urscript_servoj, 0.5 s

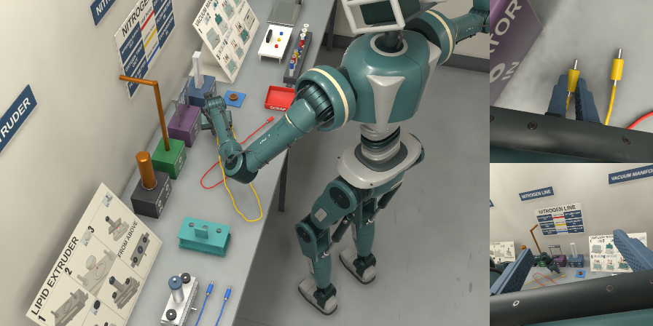R joints -2 74 77 118 -45 76 -5, 262 -333 658, 64 76 -7, 76 -64 3, 110. L joints 19 44 -31 92 49 -69 -8, 479 295 20, 28 -17 -95, -51 -86 0, 12. Torso joints 479. Base. Camera -687 1049 1497, 51 -39 -77, -61 -79 -1
servoj([-0.0402, 1.2835, 1.3361, 2.0523, -0.7906, 1.3256, -0.0850]) # right
rq_move(0) # right
servoj([0.3280, 0.7622, -0.5401, 1.6100, 0.8598, -1.2106, -0.1311]) # left
rq_move(227) # left
set_torso([0.479])
set_base([0.000, 0.000, 0.0000])

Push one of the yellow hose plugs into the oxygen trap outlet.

servoj([-0.0398, 1.2842, 1.3366, 2.0528, -0.7905, 1.3254, -0.0840]) # right
servoj([0.3178, 0.8933, -0.4081, 1.8804, 0.8985, -1.4188, 0.1748]) # left
rq_move(255) # left
set_base([0.000, 0.000, 0.0001])
